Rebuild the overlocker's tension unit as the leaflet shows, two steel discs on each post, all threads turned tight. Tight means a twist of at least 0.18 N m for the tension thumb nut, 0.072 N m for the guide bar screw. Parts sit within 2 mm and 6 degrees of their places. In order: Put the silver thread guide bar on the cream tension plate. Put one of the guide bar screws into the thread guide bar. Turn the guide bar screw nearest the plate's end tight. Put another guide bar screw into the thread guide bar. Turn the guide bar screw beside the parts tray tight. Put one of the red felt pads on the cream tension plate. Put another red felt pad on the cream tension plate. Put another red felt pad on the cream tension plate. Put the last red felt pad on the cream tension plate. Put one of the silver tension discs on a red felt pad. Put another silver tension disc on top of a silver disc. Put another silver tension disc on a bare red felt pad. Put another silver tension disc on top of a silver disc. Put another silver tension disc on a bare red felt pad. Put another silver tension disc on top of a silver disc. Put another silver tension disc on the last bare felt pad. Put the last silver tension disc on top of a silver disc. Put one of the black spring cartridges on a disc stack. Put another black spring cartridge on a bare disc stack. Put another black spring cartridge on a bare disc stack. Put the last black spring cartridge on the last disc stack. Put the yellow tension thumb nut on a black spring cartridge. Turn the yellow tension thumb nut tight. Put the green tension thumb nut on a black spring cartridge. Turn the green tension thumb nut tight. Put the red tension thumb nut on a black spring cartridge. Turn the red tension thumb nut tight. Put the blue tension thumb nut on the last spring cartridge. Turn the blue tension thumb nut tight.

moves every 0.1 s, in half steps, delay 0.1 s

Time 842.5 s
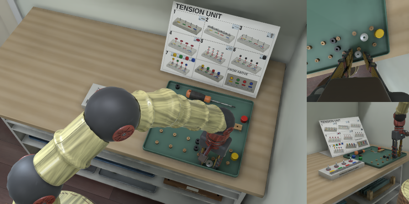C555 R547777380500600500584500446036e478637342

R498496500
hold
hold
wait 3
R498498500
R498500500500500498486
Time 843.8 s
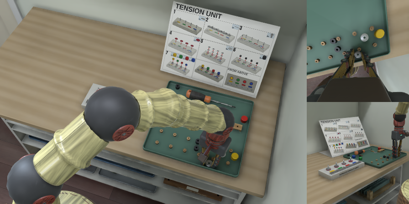C555 R547777380500600500584500446024e478638343

R498500498
hold
hold
R498504498
R498506498
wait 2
R498504498
R498500498
hold
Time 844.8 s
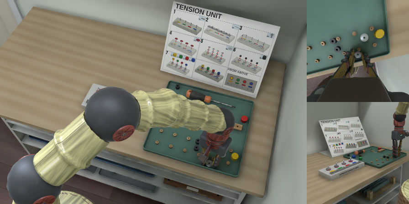C555 R547777380500600500584500446024e478638343

R498498498
hold
R498494498
R496482498
R494470502
R479460516
R460458531
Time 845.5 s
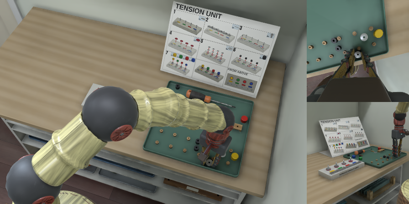C555 R547774380501600500584499446024e476636342

R439466551
R424478564
R419484570500500502500
R419482570
R419482568
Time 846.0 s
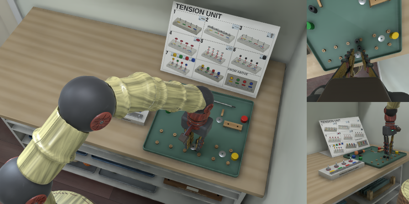C555 R531767394501600499584499446024e465631345

R417482568
R417484568
R417484570
R419486570
R419486570
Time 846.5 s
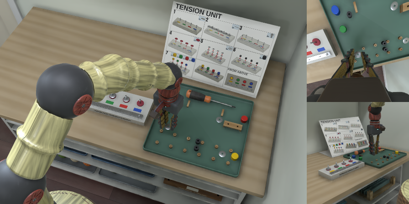C555 R508763414501600499584499446024e454628351

R419488570
R419490568
R421494566
R425496566
R432498559
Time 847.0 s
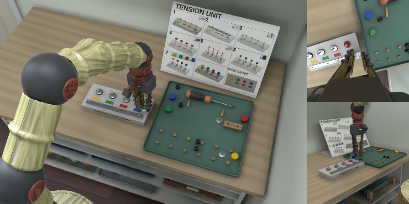C555 R486761433501600499584498446024e446629358

R441498550
R453498540
R462500531
R475504520
R487506511
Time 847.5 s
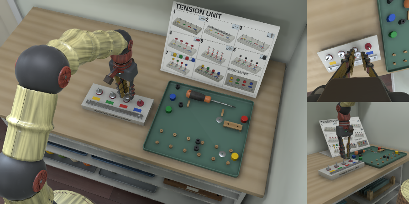C555 R472761446501600499584499446024e441631366

R494502504
R498498500502500502500
hold
hold
hold
